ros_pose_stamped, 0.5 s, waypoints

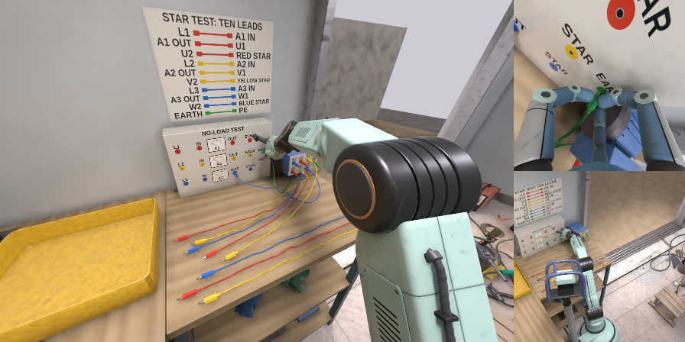R 720 -149 989, 82 -4 -57, 23 -89 39, 11, tips 0 -18 134, 5 3 128, -14 9 133. Base. Head -24 30. Camera 100 173 1307, 79 -35 -51, -41 -91 0
pose: {position: {x: 0.7205, y: -0.1493, z: 0.9887}, orientation: {x: 0.864, y: 0.197, z: 0.447, w: 0.122}}
gripper: {position: 0.0110}
thumb: {thumb_x: 0.0000, thumb_y: -0.0176, thumb_z: 0.1335}
index: {index_x: 0.0052, index_y: 0.0028, index_z: 0.1279}
middle: {middle_x: -0.0143, middle_y: 0.0090, middle_z: 0.1334}
base: {forward: 0.0000, left: 0.0000, turn_left: 0.000}
head: {pan: -0.420, tilt: 0.532}

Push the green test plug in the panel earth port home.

pose: {position: {x: 0.7032, y: -0.1491, z: 0.9836}, orientation: {x: 0.881, y: 0.241, z: 0.394, w: 0.103}}
gripper: {position: 0.0188}
thumb: {thumb_x: 0.0000, thumb_y: -0.0181, thumb_z: 0.1330}
index: {index_x: 0.0147, index_y: 0.0085, index_z: 0.1318}
middle: {middle_x: -0.0153, middle_y: 0.0094, middle_z: 0.1329}
base: {forward: -0.0001, left: 0.0000, turn_left: 0.000}
head: {pan: -0.419, tilt: 0.532}
